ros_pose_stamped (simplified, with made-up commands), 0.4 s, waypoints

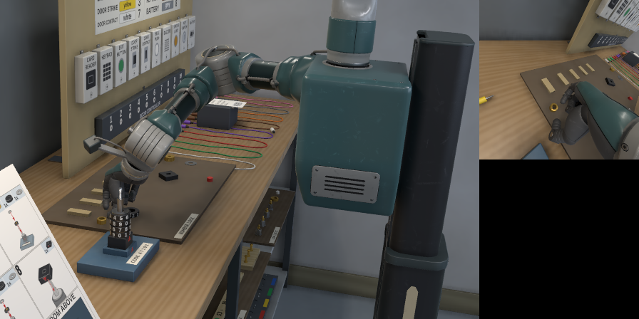R 511 -111 30, 20 13 -97, 53 -85 -1, 21, tips 16 22 107, 17 72 107, 7 44 74, -10 40 66, -22 39 59. Base. Camera 16 1088 605, 17 -93 -32, -98 -20 6
pose: {position: {x: 0.5113, y: -0.1111, z: 0.0304}, orientation: {x: -0.955, y: -0.273, z: -0.114, w: 0.038}}
gripper: {position: 0.0209}
thumb: {thumb_x: 0.0163, thumb_y: 0.0219, thumb_z: 0.1068}
index: {index_x: 0.0169, index_y: 0.0718, index_z: 0.1073}
middle: {middle_x: 0.0067, middle_y: 0.0438, middle_z: 0.0740}
ring: {ring_x: -0.0098, ring_y: 0.0400, ring_z: 0.0658}
little: {little_x: -0.0215, little_y: 0.0390, little_z: 0.0590}
base: {forward: 0.0000, left: 0.0000, turn_left: 0.000}

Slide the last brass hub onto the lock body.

pose: {position: {x: 0.5268, y: -0.1162, z: 0.0051}, orientation: {x: -0.955, y: -0.272, z: -0.114, w: 0.042}}
gripper: {position: 0.0210}
thumb: {thumb_x: 0.0163, thumb_y: 0.0218, thumb_z: 0.1068}
index: {index_x: 0.0169, index_y: 0.0719, index_z: 0.1072}
middle: {middle_x: 0.0067, middle_y: 0.0438, middle_z: 0.0736}
ring: {ring_x: -0.0098, ring_y: 0.0399, ring_z: 0.0658}
little: {little_x: -0.0210, little_y: 0.0388, little_z: 0.0587}
base: {forward: -0.0001, left: -0.0001, turn_left: 0.000}
